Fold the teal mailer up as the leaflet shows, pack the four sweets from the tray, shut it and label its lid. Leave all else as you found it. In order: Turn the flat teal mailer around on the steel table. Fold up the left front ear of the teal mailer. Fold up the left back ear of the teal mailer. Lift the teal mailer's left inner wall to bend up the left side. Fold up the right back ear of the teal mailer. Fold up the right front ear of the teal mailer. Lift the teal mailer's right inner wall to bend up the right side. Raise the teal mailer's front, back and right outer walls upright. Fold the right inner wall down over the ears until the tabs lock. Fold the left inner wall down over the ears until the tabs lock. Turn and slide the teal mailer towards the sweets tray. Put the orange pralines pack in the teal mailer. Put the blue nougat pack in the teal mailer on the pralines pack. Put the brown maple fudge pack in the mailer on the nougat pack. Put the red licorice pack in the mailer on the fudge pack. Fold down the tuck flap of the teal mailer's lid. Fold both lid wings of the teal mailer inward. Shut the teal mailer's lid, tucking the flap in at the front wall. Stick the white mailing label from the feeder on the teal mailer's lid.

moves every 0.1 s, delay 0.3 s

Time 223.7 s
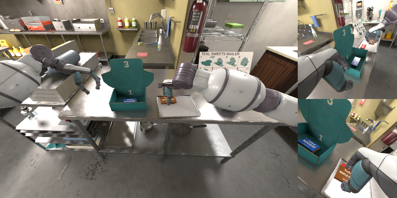C542 R526608375500600502490498599049t521519653i530589655m506589654e634568301 L416595378531591472432500427041t521473654i529412655m506411654e350577273 E500542

R443503513e448504531
R443504512501501500500e448503527
R443503512501501500500e447502524
R444503513e446501521
R445506513501501500500e447502518
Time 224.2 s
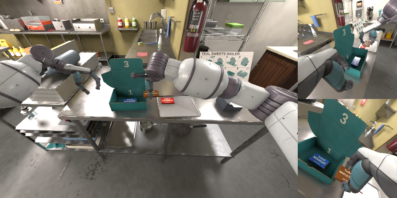C542 R499603381500600501491499600049t521519653i529589655m506589654e610568319 L417595377531591472432500427041t521473654i530412655m506411654e350577272 E500542

R452515514e454506513
R462528513e463512507
R479539511500501501500e480519500
R494542507e493521495
R502537503e502519494
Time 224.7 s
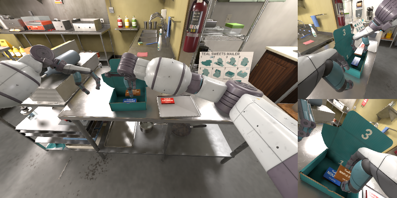C542 R470607387501600501493499600049t521519653i529589655m506589654e583569329 L417595377531591472432500427041t521473654i529412655m506411654e350577273 E500542

R503527501
R502516499501500500500
R500506499
hold
hold
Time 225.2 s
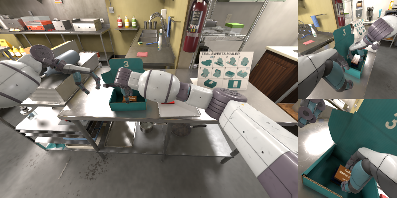C542 R464624391500600501494499600049t521519653i529589655m506589654e576577328 L417595377531591472432500427041t521473654i530412655m506411654e350577272 E500542

Rt501509499i500494499m500498500
Rt500503500i500498500m500499500
Rt500499500i500501500m500501500
hold
Rt500499500i500501500m500501500
Rm500501500
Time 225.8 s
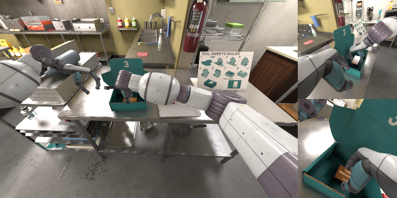C542 R465626390500600502494499600050t520519653i530589655m506590655e577578328 L417595377531591472432500427041t521473654i529412655m506411654e350577272 E500542

Rt500497500i500503500m500503500
Rt501494500i500509500m500508500
Rt501494500i500511500m500509500
Rt501498500i500507500
Rt500501500
Rt500503500
